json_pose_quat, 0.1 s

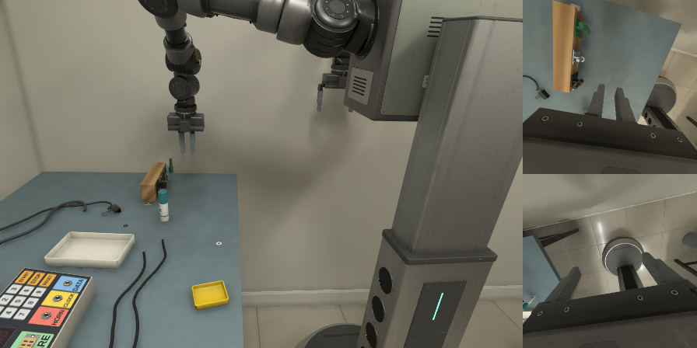R 451 76 295, 0 0 -100, 0 -100 0, 110. L 357 602 163, 9 0 -100, -4 -100 0, 20. Base. Camera -675 501 514, 91 -13 -39, -12 -99 5
{"right": {"position": [0.451, 0.076, 0.295], "rotation": [0.000, 1.000, 0.000, 0.000], "gripper": 0.110}, "left": {"position": [0.357, 0.602, 0.163], "rotation": [0.001, -0.999, 0.018, -0.043], "gripper": 0.020}, "base": [0.000, 0.000, 0.000]}

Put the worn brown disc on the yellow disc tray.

{"left": {"position": [0.352, 0.612, 0.158]}, "base": [0.000, 0.000, -0.001]}
